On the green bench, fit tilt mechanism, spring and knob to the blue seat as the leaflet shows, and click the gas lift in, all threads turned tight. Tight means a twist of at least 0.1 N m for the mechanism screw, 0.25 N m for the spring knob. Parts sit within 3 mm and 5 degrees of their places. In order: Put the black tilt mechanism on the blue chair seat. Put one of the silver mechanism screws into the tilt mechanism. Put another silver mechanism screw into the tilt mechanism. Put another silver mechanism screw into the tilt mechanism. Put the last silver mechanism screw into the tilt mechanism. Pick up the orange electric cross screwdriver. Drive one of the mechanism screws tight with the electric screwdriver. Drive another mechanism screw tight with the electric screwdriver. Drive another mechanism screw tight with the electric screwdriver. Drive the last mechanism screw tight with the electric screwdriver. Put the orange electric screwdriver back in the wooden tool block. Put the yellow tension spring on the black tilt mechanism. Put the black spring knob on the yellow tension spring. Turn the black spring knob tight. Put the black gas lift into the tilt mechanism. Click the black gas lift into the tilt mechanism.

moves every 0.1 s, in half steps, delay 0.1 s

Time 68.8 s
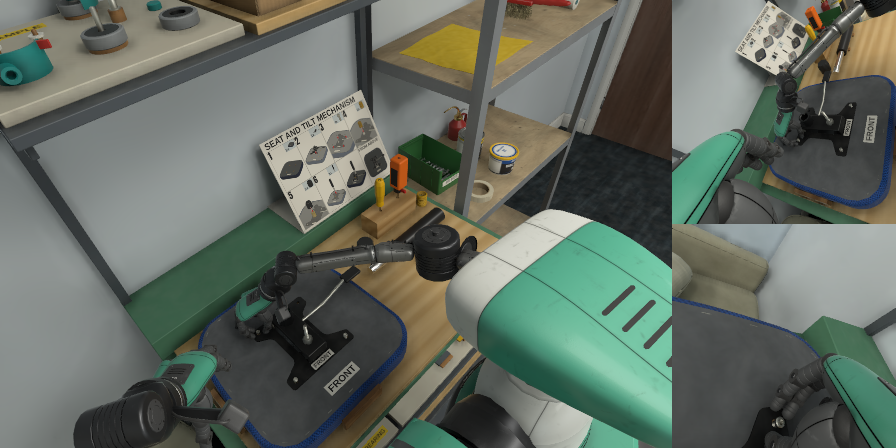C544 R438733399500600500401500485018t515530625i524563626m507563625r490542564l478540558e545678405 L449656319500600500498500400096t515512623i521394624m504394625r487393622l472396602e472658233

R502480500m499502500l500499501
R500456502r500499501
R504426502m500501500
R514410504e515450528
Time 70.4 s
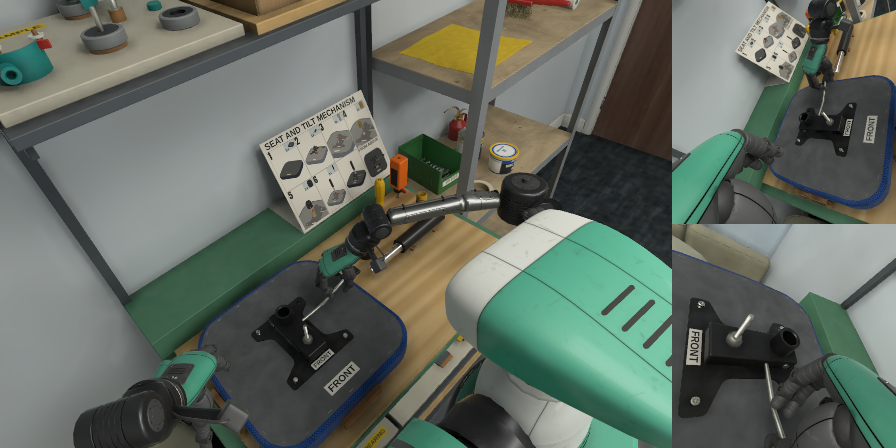C544 R492716416499600501401499485022t515528625i524565626m506565626r490540566l479539559e596670435 L449656320500600500498500400096t515512623i521394624m504394625r487393622l472396602e472658233

R605530531e608496491
R605528531e603488484
R605528531
R605530531498500498500
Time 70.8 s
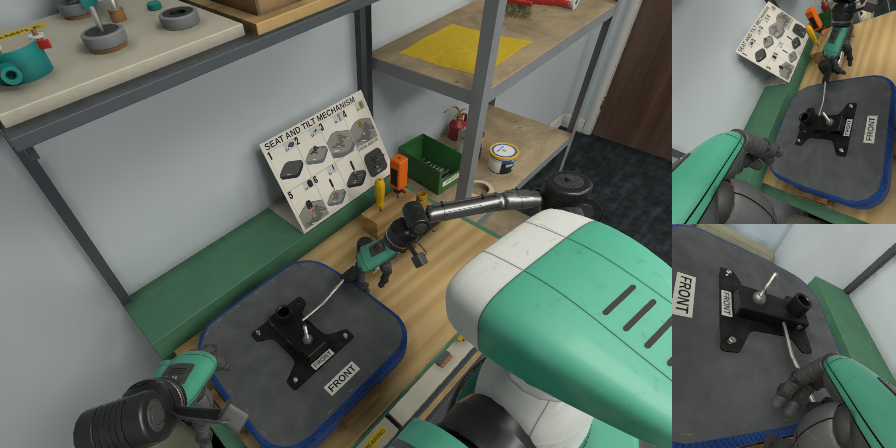C544 R514722422499600501401500485022t515528625i524565626m506565626r490540566l479539559e619670433 L449656320500600500498500400096t515512623i521394624m504394625r487393622l472396602e472658233

R605528531
R605528531
R605528531
R603526530
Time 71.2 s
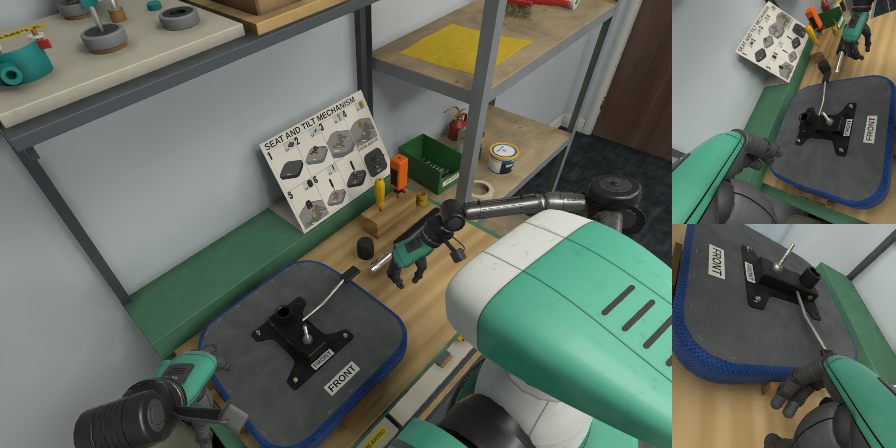C544 R536727429500600501401500485022t515528625i524565626m506565626r490540566l479539559e640668425 L449656320500600500498500400096t515512623i521394624m504394625r487393622l472396602e472658233

R603528530
R603528528498500500500
R603528530
R605526531
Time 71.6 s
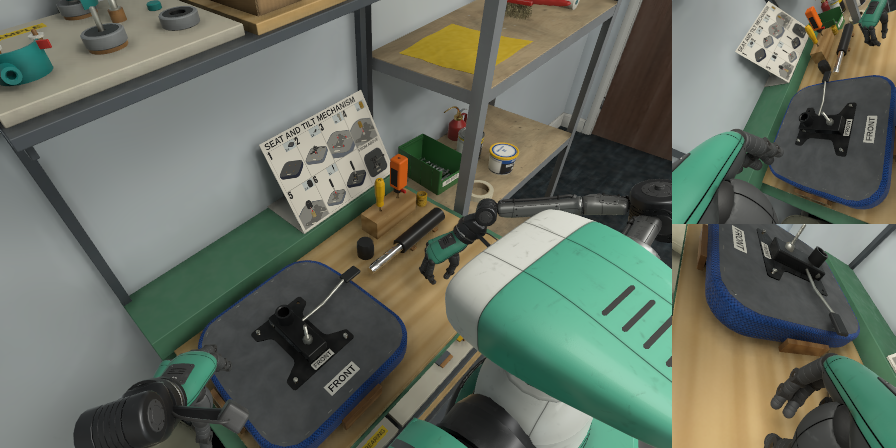C544 R558733436500600500401500485022t515528625i524565626m506565626r490540566l479539559e655663414 L449656320500600500498500400096t515512623i521394624m504394625r487393622l472396602e472658233

R605528531e540482448
R603528530e534490452
R597526530
R591526527
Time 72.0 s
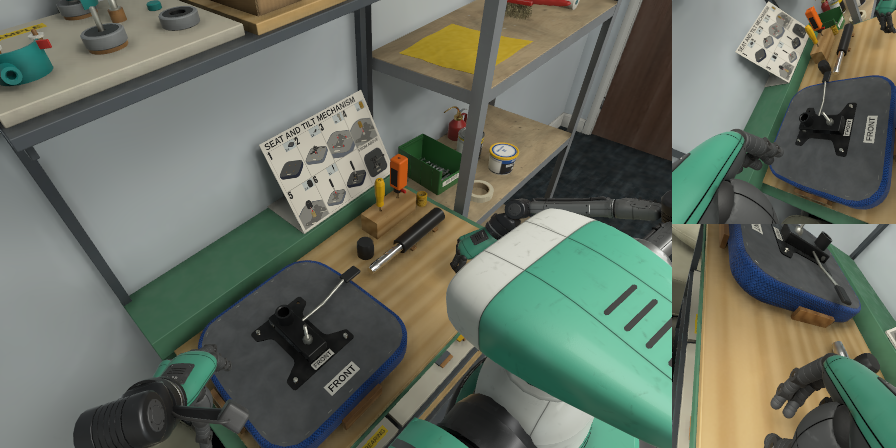C544 R580738442500600500401500485022t515528625i524565626m506565626r490540566l479539559e664659403 L449656319500600500498500400096t515512623i521394624m504394625r487393622l472396602e472657233

R572518523
R550514516
R525508507
R508504503
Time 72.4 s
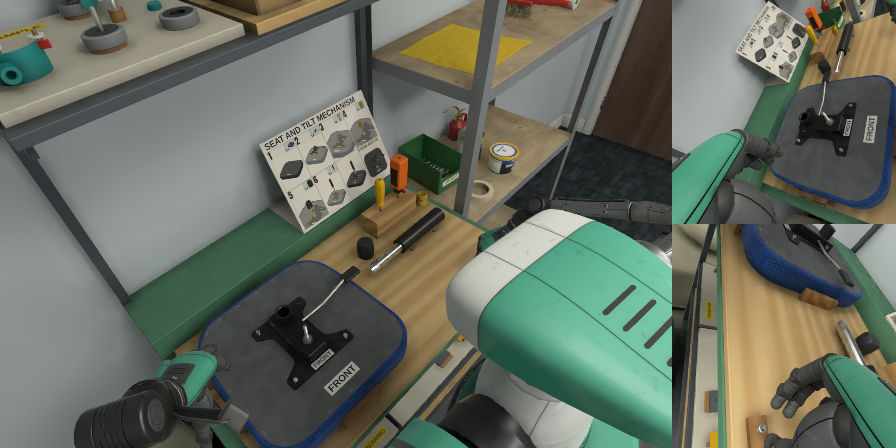C544 R593741447500600500401500485022t515528625i524565626m506565626r490540566l479539559e667658398 L449656320500600500498500400096t515512623i521394624m504394625r487393622l472396602e472658233

R500504500500500500500
hold
R500502500
R500504500
R498520498
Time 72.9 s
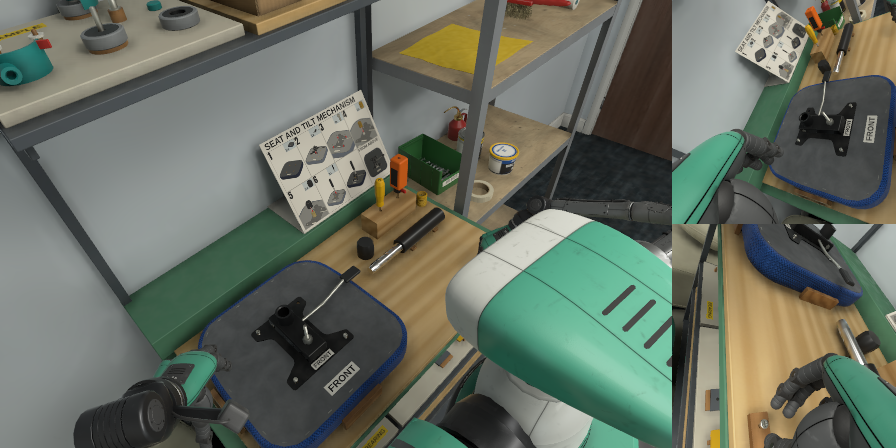C544 R594742447500600500401500485022t515528625i524565626m506565626r490540566l479539559e667658397 L449656320500600500498500400096t515512623i521394624m504394625r487393622l472396602e472658233

R499538494
R498540496
R500532498
R500518500
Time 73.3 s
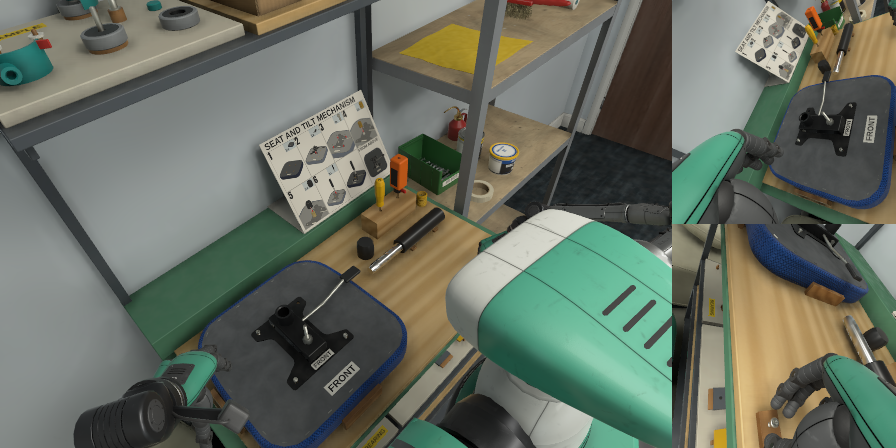C544 R594747446500600500401500485022t515528625i524565626m506565626r490540566l479539559e666658399 L449656320500600500498500400096t515512623i521394624m504394625r487393622l472396602e472658233

hold
R500502500
hold
hold
R500504500
hold
Rm500501500
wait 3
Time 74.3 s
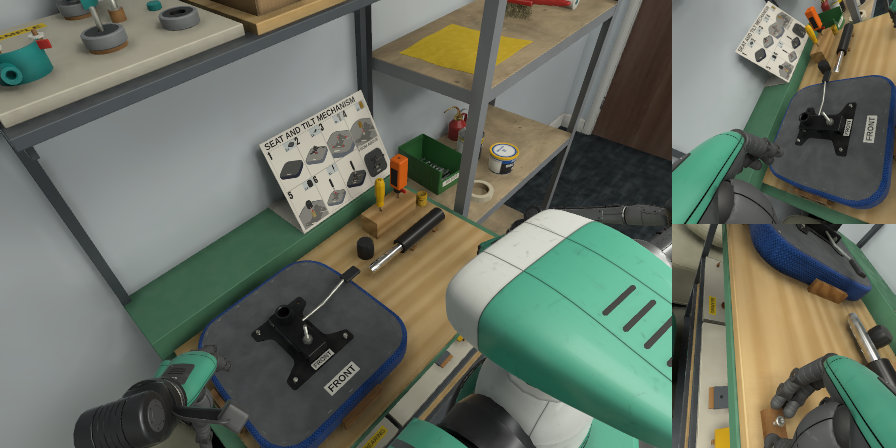C544 R593749446500600500401500485022t515528624i524565626m506565625r490540566l479539559e665659400 L449656319500600500498500400096t515512623i521394624m504394625r487393622l472396602e472658233

Rt500503500i500496500m500498500
Rt500505500i500493500m500496500
hold
Rt500506499i500493499m500495500
Rt500505500i499498499m500495500
Rt500505500m500495500
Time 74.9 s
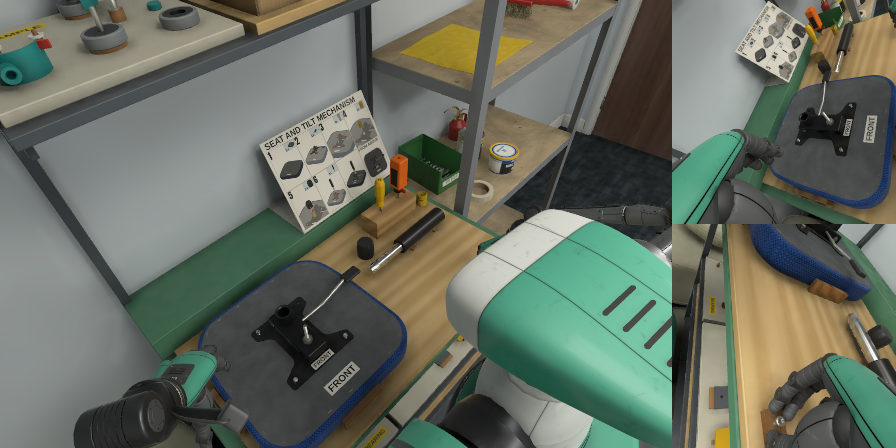C544 R593749446500600500401500485013t515533625i525561626m506561625r490540566l479539559e665659400 L449656319500600500498500400096t515512623i521394624m504394625r487393622l472396602e472658233

Rt500504500m500495500
Rt500505500m500495500
Rt501503499i499497499m500499499
Rt501506498i499495499m500498499r500500499l500500499
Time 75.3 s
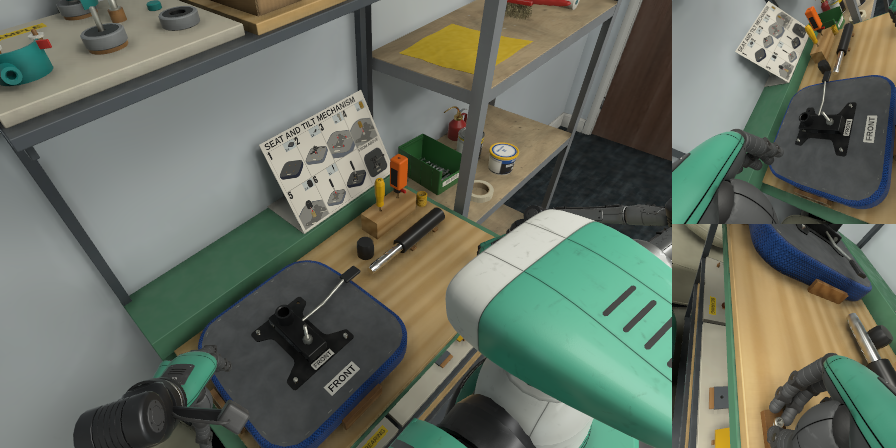C544 R593749446500600500401500485007t515536625i524561626m506556626r490540566l479539559e665659400 L449656319500600500498500400096t515512623i521394624m504394625r487393622l472396602e472658233

Rt501509497i499495499m499497498r500500497l500500497
Rt500510497m499495498
Rt500510496i500495498m499494497r500500497
Rt500508498m500495498r500500497l501501498
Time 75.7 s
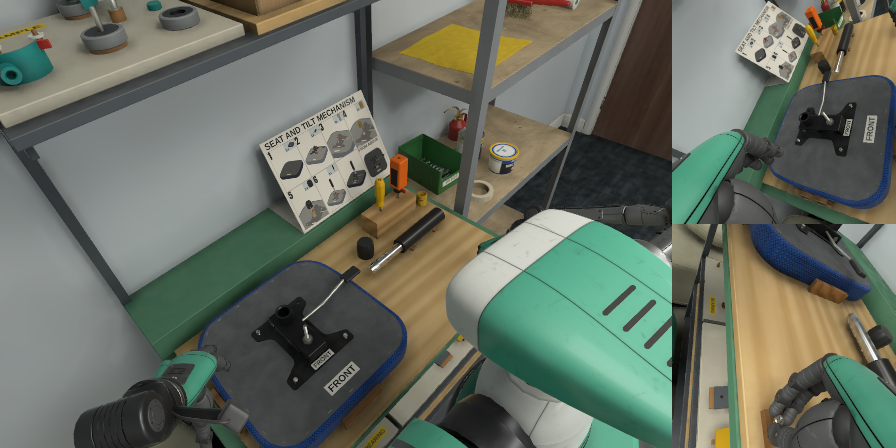C544 R593749446500600500401500485003t516539624i523557625m506556625r490540564l479539557e665659400 L449656319500600500498500400096t515512623i521394624m504394625r487393622l472396602e472658233

Rt500506498m500497499l501501498
R500500500t500504499i499497499m501499500r500500497l501501498
R500480500t499501500i499499500m501501501r500500497l500500498
R496458500t499502499i499498499r499501498l499501498
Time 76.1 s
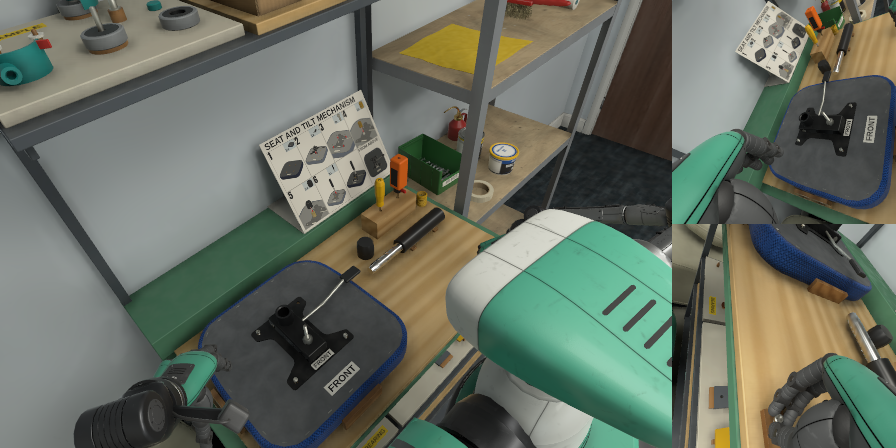C544 R594749446500600500401500485001t515539624i524557625m506554624r491540561l479540555e665659400 L449656320500600500498500400096t515512623i521394624m504394625r487393622l472396602e472658233

R478436495r499502500l499500500
R457428493i499497499m500498499l500500501
R427442487
R405462485
